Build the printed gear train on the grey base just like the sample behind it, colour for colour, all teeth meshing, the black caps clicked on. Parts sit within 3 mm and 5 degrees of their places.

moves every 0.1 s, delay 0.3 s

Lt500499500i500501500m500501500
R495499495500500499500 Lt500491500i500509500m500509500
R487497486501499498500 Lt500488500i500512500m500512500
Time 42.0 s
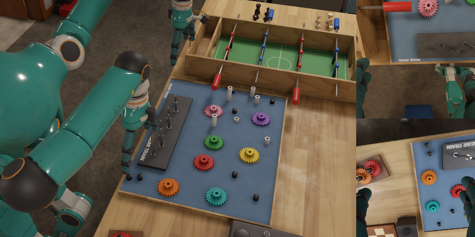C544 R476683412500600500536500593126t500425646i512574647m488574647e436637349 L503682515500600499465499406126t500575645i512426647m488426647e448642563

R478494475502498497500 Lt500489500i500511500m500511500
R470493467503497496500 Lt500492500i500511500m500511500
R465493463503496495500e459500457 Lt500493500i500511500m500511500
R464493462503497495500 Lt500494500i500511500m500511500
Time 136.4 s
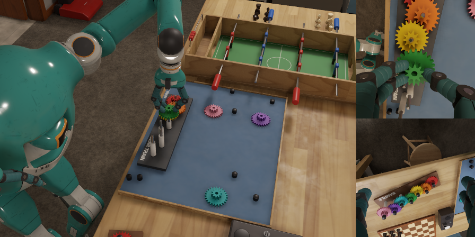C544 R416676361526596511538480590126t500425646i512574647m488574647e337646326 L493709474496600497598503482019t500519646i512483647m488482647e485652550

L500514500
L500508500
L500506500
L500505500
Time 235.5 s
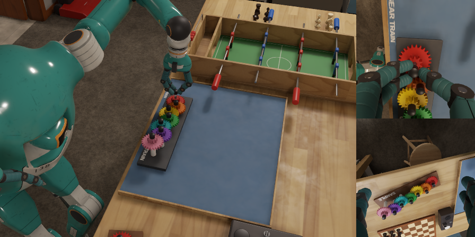C544 R416676361526596511538480590126t500425646i512574647m488574647e337646326 L499716504497600500596503472007t500512646i512488647m488488646e461657568

L500503500502500499500
L500506499504500499500
L500508499503500499500
L500508500
L500507501
L500505500t500497499i500502499m500501500
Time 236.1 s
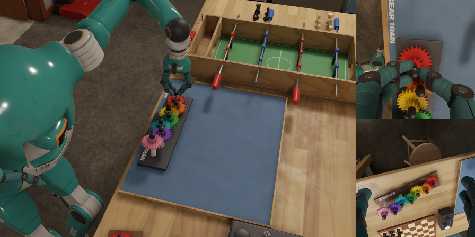C544 R416676361526596511538480590126t500425646i512574647m488574647e337646326 L499717504498600503596503473007t500512646i512488647m488488646e462656567

Lt500499500i500501500
Lt500501500i500499500m500499500
Lt500502500i500498500m500498500
Lt500504500i500496500m500496500
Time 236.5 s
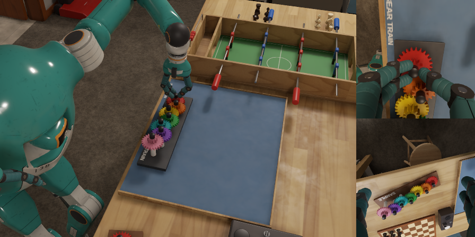C544 R416676361526596511538480590126t500425646i512574647m488574647e337646326 L499720504499600504596502473007t500512646i512488647m488488647e463655567

Li500496500
Lt500503500m500498500
Li500499500
L500499500
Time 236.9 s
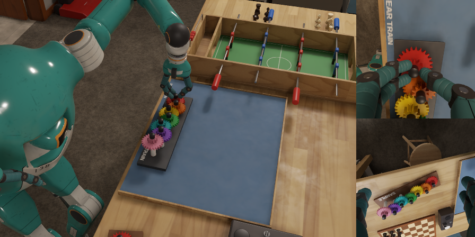C544 R416676361526596511538480590126t500425646i512574647m488574647e337646326 L499720504499600504596502472011t500514646i512486647m488486647e463655567

L500493500499500500500
L501488500498500499500
L505492499498500499500
L509498498498500499500
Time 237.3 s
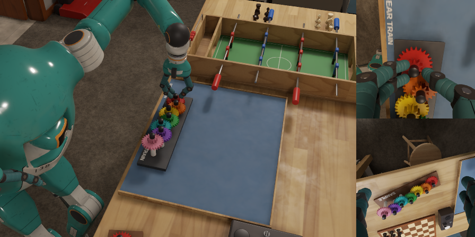C544 R416676361526596511538480590126t500425646i512574647m488574647e337646326 L499720504499600503596502472017t500517646i512484647m488484647e463655567

L507503499
L502505500
L499504500
L499505500t500500499
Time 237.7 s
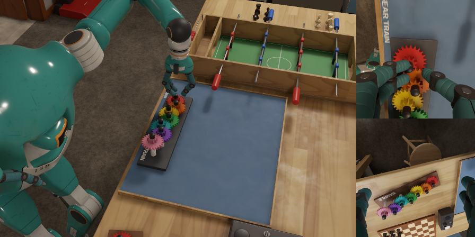C544 R416676361526596511538480590126t500425646i512574647m488574647e337646326 L502717504500600500596500472017t500517646i512484647m488484647e462656567

L500506500
L500505500
L500505500m500498501
hold
